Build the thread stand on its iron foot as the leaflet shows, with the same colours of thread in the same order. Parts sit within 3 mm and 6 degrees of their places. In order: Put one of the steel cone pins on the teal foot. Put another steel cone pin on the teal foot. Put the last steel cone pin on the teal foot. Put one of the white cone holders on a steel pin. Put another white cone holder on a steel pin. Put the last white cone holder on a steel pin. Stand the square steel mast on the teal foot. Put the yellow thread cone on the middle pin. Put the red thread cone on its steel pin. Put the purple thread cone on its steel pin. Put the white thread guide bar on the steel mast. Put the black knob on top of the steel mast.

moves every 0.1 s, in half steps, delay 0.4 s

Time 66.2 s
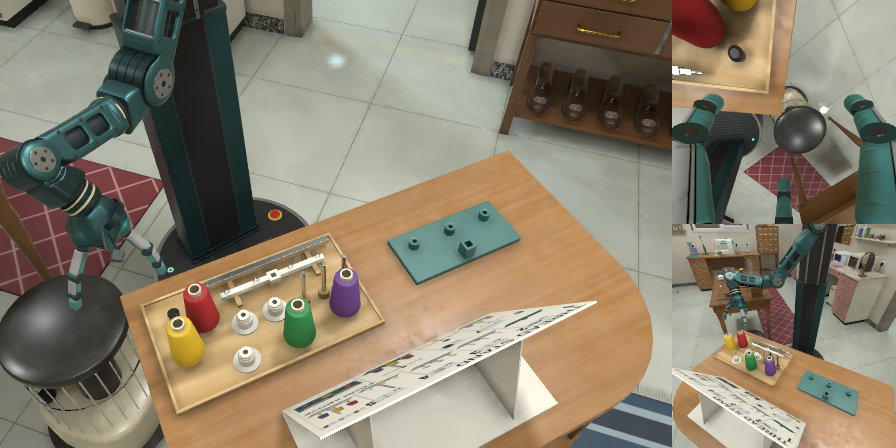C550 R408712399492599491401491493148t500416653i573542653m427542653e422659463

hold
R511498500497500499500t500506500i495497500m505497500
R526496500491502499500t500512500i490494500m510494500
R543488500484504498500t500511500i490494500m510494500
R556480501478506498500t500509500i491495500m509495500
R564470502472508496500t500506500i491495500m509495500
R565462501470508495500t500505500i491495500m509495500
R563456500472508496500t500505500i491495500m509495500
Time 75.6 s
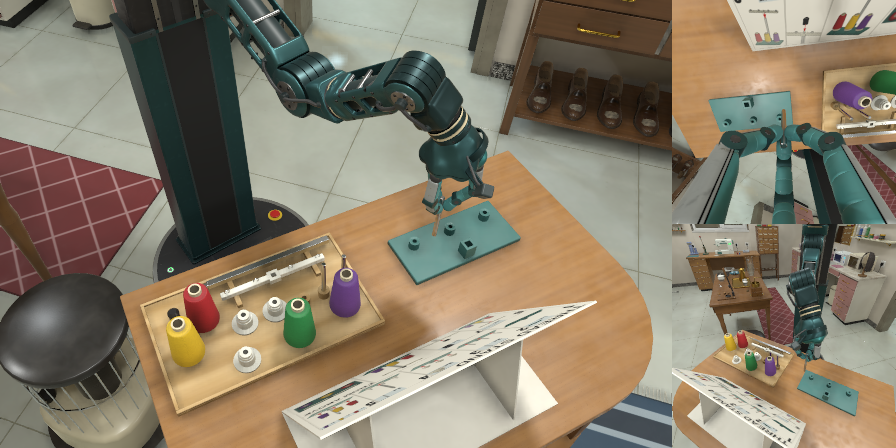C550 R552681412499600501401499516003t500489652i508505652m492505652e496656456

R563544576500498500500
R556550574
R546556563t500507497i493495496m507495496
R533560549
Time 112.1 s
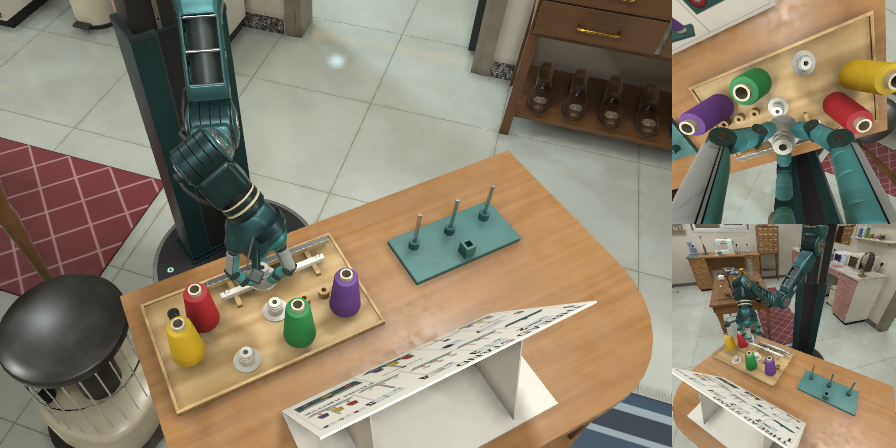C550 R479698389500600500408500540021t500481651i515509652m483510652e452677452

R600472543499492498500
R601478545500492500500
R601482547500492500500
R600486548500492500500
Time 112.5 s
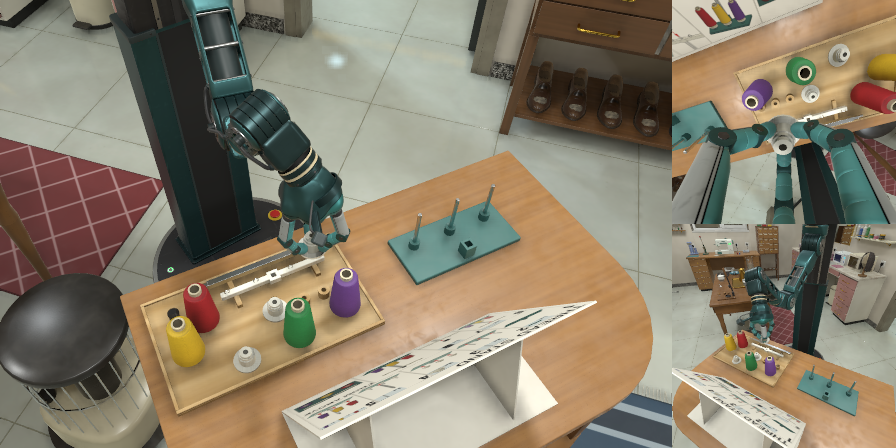C550 R500688397499600500407499536021t500481651i515509652m483510652e464673451

R599490550502494499500
R599494552501494497500
R600498554499492498500i482490490m520488488
R598502555500492500500
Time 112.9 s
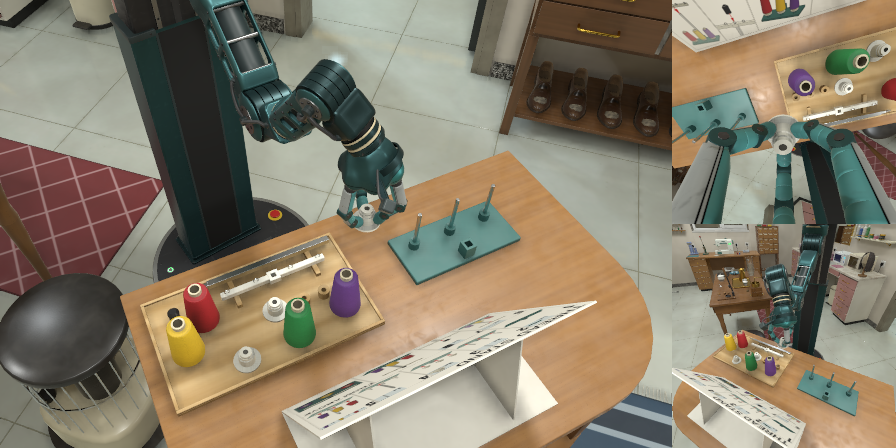C550 R522683407499600500405499530021t500481651i515509652m483510652e478670454

R594506556500494500500
R593512559499494498500
R593516559499494498500
R592522560500494500500
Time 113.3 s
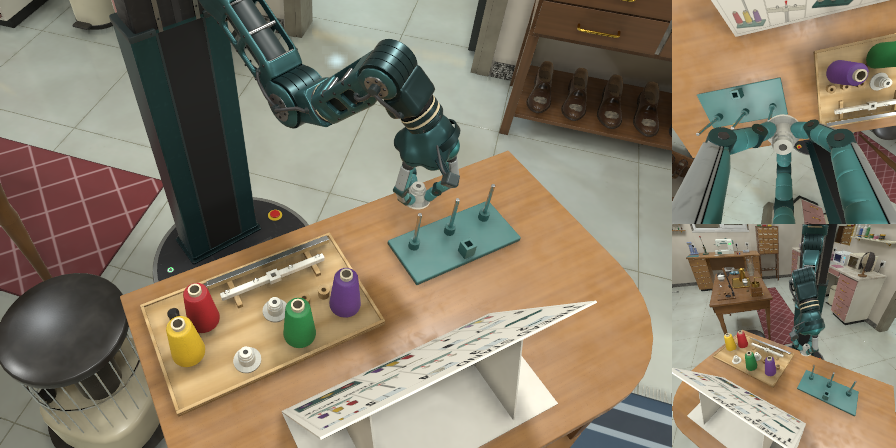C550 R544682419499600500403499525021t500481651i515509652m483510652e490666460

R588530561499494498500
R583538559499494498500
R569548552499496498500i481491490
R554556543499496498500i481491490
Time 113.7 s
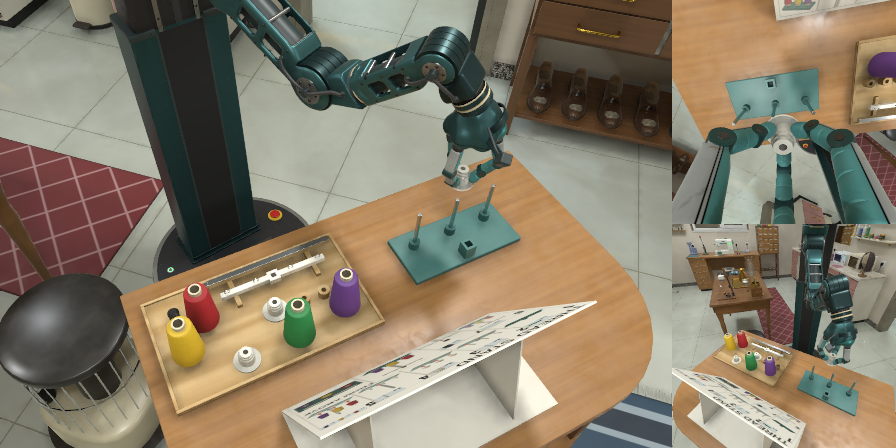C550 R565685432499600501402499520021t500481651i515509652m483510652e501662467

R532554526i481491490
R513542510i481491490
R503524501i481491490
Ri481491490
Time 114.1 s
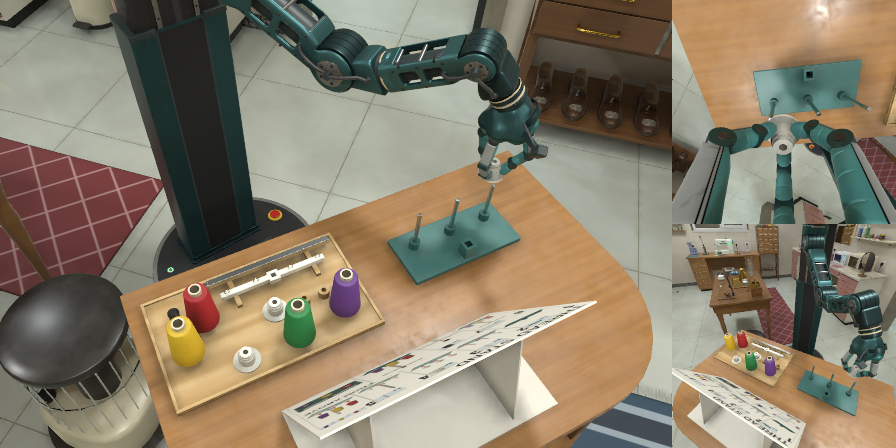C550 R581695445499600500401499517021t500481651i515509652m483510652e509658475

Ri481491490
R498500501i481491490
Ri481491490
R500502500i481491490
